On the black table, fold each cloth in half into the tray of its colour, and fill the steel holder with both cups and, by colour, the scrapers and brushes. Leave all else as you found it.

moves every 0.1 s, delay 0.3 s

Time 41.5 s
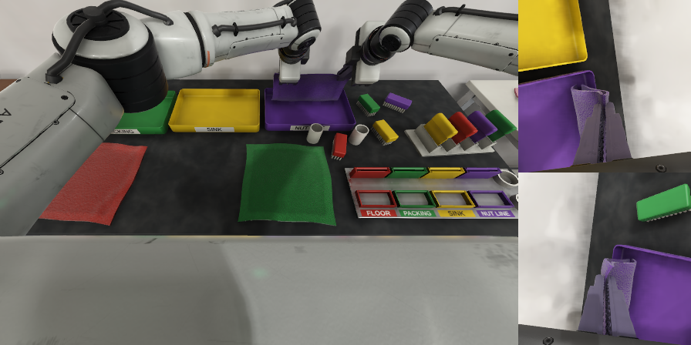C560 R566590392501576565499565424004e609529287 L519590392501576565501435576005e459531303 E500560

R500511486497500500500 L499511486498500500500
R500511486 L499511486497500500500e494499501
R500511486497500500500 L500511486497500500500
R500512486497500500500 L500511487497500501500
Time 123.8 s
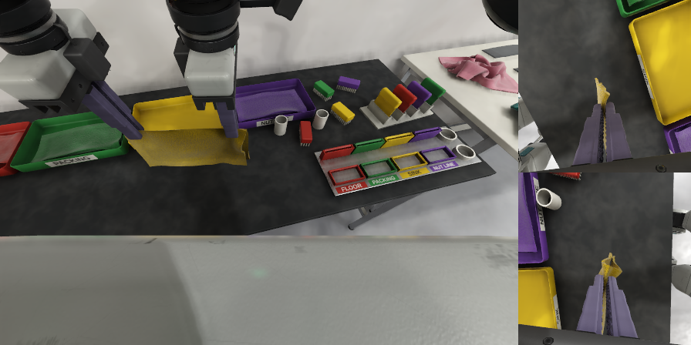C560 R486570313500599510502510401006e561509301 L438570312500599511498489599005e375521269 E500560

B502500534
B502500527
R501500500 B501500520
B501500513
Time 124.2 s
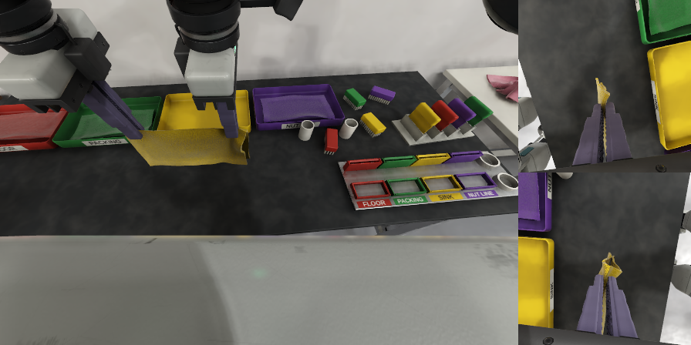C560 R486570313500599511502511401006e562509300 L439569312500599511498489599005e375521271 E500560

R501500500 L501500500
hold
hold
hold
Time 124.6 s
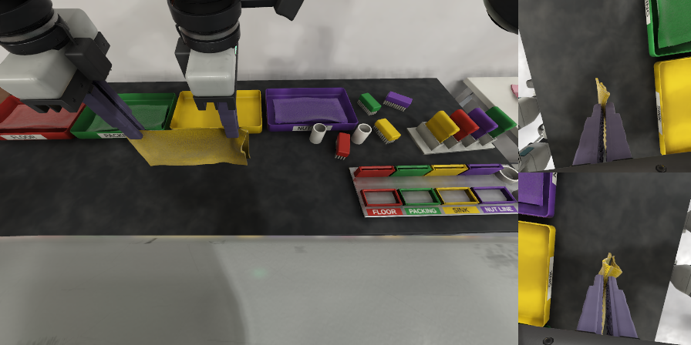C560 R486570313500599511502511401006e561509301 L439570312500599511498489599005e375521270 E500560

hold
hold
hold
hold
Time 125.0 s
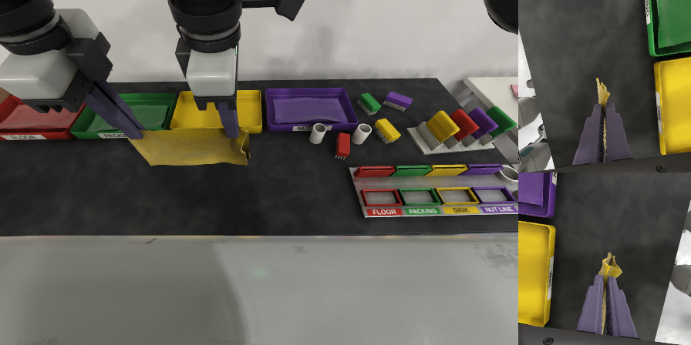C560 R486570313500599510502510401006e561509301 L439570312500599511498489599005e375521270 E500560

R500500501
R500500504501500500500 L500500504501500500500
R500500508502500500500 L500500508502500500500
R500500514503500500500 L500500514503500500500
R501500519504500500500 L500501519504500500500
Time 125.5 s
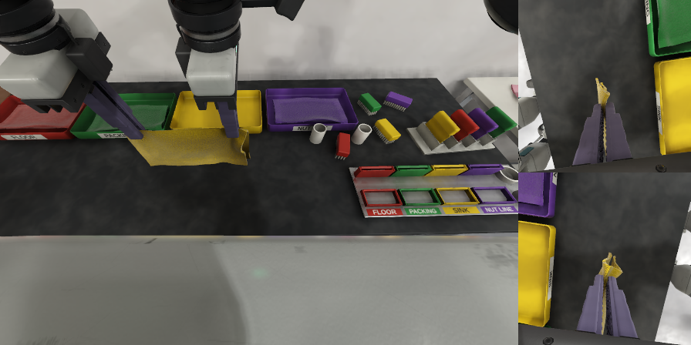C560 R486570313500599511502511401006e561509301 L439570312500599511498489599005e375521270 E500560

R501501524505500500500 L500501525506500500500
R501501529507500500500 L501500529507500500500
R500500533508500500500 L501500533508499500500
R500500535508500500500 L500500535508500500500
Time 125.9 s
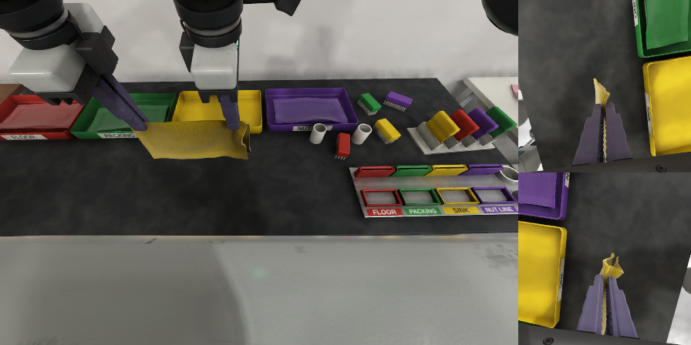C560 R486570320500599516502516401006e561509301 L439570319500599516498484599005e376522271 E500560

R501500536508500500500e498500500 L500500536508500500500
R501500536508500501500e500497499 L501500536509500501500
R501500536509500501500e498500500 L501500536509500501500
R501500535509500500500e497503501 L500500535509500500500e505499506
